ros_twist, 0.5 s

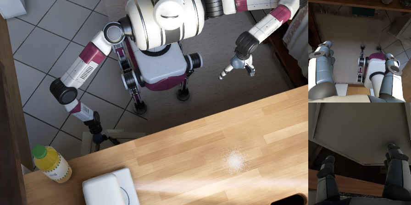R 504 -441 345, 59 11 -80, -48 84 -24, 126, tips 0 -76 145, 23 74 147, 0 74 147, -23 74 146. L 500 250 832, 0 0 -100, 0 -100 0, 126, tips 0 76 145, 23 -74 147, 0 -74 147, -23 -74 147. Camera 1174 -339 2240, -42 12 -90, 31 95 -2

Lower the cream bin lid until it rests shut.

right_twist: {linear: {x: -0.031, y: -0.001, z: 0.102}, angular: {x: 0.00, y: 0.00, z: 0.00}}
right_gripper: {position: 0.126}
right_thumb: {thumb_x: 0.000, thumb_y: 0.000, thumb_z: 0.000}
right_index: {index_x: 0.000, index_y: 0.000, index_z: 0.000}
right_middle: {middle_x: 0.000, middle_y: 0.000, middle_z: 0.000}
right_ring: {ring_x: 0.000, ring_y: 0.000, ring_z: 0.000}
left_twist: {linear: {x: 0.000, y: 0.000, z: 0.000}, angular: {x: 0.00, y: 0.00, z: 0.00}}
left_gripper: {position: 0.126}
left_thumb: {thumb_x: 0.000, thumb_y: 0.000, thumb_z: 0.000}
left_index: {index_x: 0.000, index_y: 0.000, index_z: 0.000}
left_middle: {middle_x: 0.000, middle_y: 0.000, middle_z: 0.000}
left_ring: {ring_x: 0.000, ring_y: 0.000, ring_z: 0.000}
